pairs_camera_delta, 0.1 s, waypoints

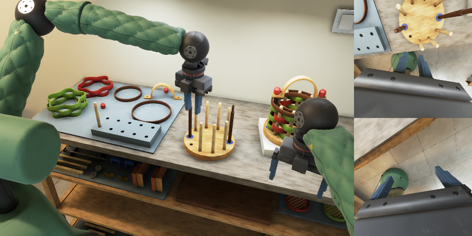R 309 170 771, 1 83 56, 85 29 -44, 110. L 52 -32 966, 2 82 57, 76 36 -54, 28. Camera 718, -1 -82 -57

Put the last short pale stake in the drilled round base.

R: position x=+0 y=+0 z=+0 rotation rx=+0.0 ry=+0.1 rz=-0.1 | L: position x=-74 y=-13 z=+22 rotation rx=-0.1 ry=-3.4 rz=-2.3 grip=+6
